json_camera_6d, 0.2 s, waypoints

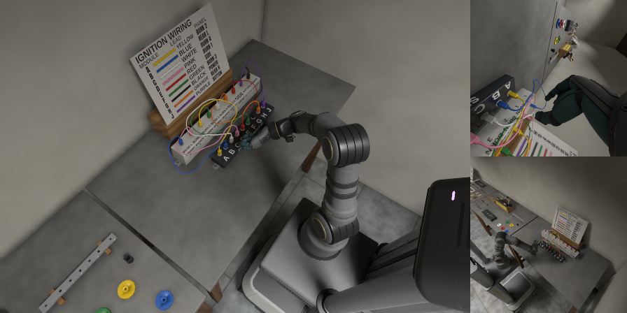R 29 -61 1036, -68 -15 72, -60 68 -42, 16, tips 13 19 104, 13 59 105, 6 36 63. Base. Camera 1873, 1 -52 -85
{"arm": {"position": [0.029, -0.061, 1.036], "rotation": [0.427, 0.718, 0.549, -0.600, 0.679, -0.422], "gripper": 0.016, "thumb": [0.013, 0.019, 0.104], "index": [0.013, 0.059, 0.105], "middle": [0.006, 0.036, 0.063]}, "base": [0.000, 0.000, 0.000]}

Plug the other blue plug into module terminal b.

{"arm": {"position": [0.084, -0.058, 0.964], "rotation": [0.428, 0.719, 0.548, -0.597, 0.680, -0.426], "gripper": 0.016, "thumb": [0.013, 0.019, 0.104], "index": [0.012, 0.060, 0.105], "middle": [0.006, 0.036, 0.062]}, "base": [0.000, 0.000, 0.000]}
